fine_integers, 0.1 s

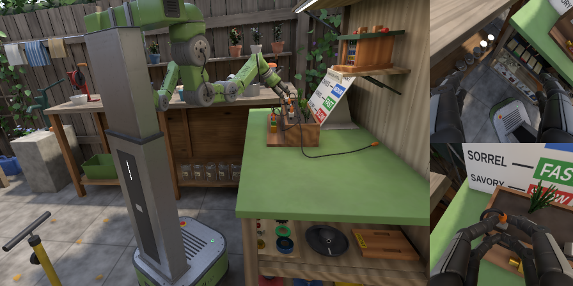R 684 -304 150, 49 -39 -78, -64 -77 -2, 9, tips 19 -9 146, 18 15 146, -18 4 146, -18 -7 146. L 551 223 127, 37 -47 -80, -39 -86 32, 126, tips 18 74 147, 18 -74 147, -18 -74 147, -18 74 147. Base. Camera -602 -886 451, 69 61 -38, 63 -77 -9
68382,-30436,15026,26107,-9633,9341,859,1859,-929,14634,1842,1530,14636,-1842,358,14612,-1842,-675,14580,55070,22299,12749,26053,-4289,6447,12610,1842,7399,14658,1842,-7407,14654,-1842,-7407,14654,-1842,7406,14654,0,0,0

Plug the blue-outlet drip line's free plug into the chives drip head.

68379,-30392,14327,26110,-9632,9352,0,1860,572,13926,1842,-657,13652,-1842,-1708,13444,-1842,1289,13513,55073,22280,12747,26046,-4286,6449,12610,1842,7401,14657,1842,-7408,14653,-1842,-7408,14653,-1842,7409,14653,-17,-5,-2
